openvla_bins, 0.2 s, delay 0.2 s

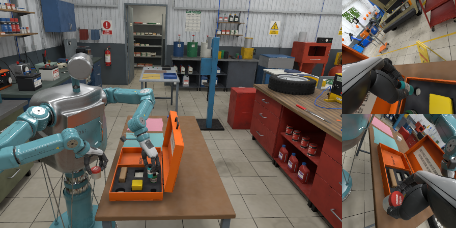R -343 253 1104, -3 94 34, 66 -23 71, 36, tips 16 20 124, 22 71 125, 4 71 125. L -99 258 1143, -3 93 35, -75 -25 61, 18, tips 15 -29 124, 21 -62 125, 4 -62 125. Base. Camera 1580, 3 -94 -34

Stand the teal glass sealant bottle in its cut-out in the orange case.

128 128 128 128 128 128 57 128 128 128 128 128 128 128 128 128 128 144 133 128 128 128 7 128 128 128 128 128 128 128 128 128 128 128 128
